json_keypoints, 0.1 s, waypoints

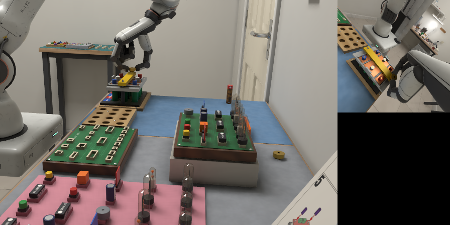R 372 361 87, 1 -1 -100, -94 -35 0, 10, tips 23 43 154, 25 85 156, 9 64 89, -14 61 79, -31 59 72. Base. Camera 609 -862 338, -8 95 -31, 100 9 4
{"arm": {"points": [370.9, 362.9, 207.2, 386.2, 366.7, 87.3, 357.8, 356.2, 87.2], "thumb": [23.3, 43.0, 154.3], "index": [25.3, 85.3, 156.1], "middle": [9.4, 63.7, 89.2], "ring": [-14.2, 61.1, 79.3], "little": [-31.2, 59.4, 71.8]}, "base": [0.0, 0.0, 0.000]}

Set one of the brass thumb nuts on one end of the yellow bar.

{"arm": {"points": [373.4, 362.0, 207.2, 390.4, 367.5, 87.3, 357.6, 355.8, 87.2], "thumb": [24.0, 40.1, 154.3], "index": [25.3, 88.2, 156.2], "middle": [9.4, 62.4, 89.7], "ring": [-14.6, 60.7, 79.3], "little": [-30.5, 59.1, 72.3]}, "base": [-0.2, 0.2, 0.000]}
